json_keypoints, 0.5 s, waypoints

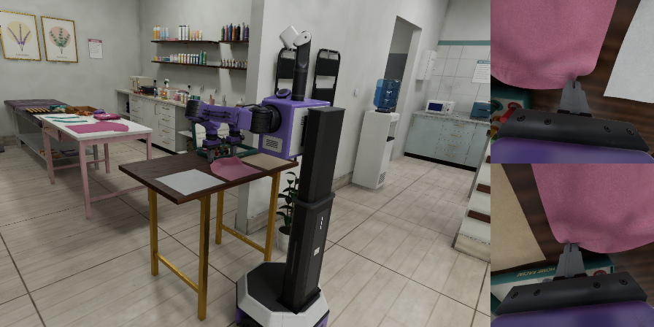R 510 -64 53, 0 0 -100, 3 100 0, 2. L 516 112 52, 0 0 -100, 3 100 0, 2. Base. Camera -735 1213 579, 63 -71 -31, -73 -68 7
{"right": {"points": [509.4, -64.5, 172.7, 509.6, -74.9, 52.7, 510.3, -53.4, 52.8]}, "left": {"points": [515.9, 112.3, 172.1, 516.7, 123.4, 52.1, 516.0, 101.0, 52.1]}, "base": [0.0, 0.0, 0.000]}

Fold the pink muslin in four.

{"right": {"points": [487.5, -64.6, 194.6, 487.0, -74.6, 74.6, 487.6, -54.6, 74.6]}, "left": {"points": [494.2, 113.2, 193.7, 494.5, 126.2, 73.8, 493.7, 100.9, 73.7]}, "base": [0.2, 0.0, 0.000]}
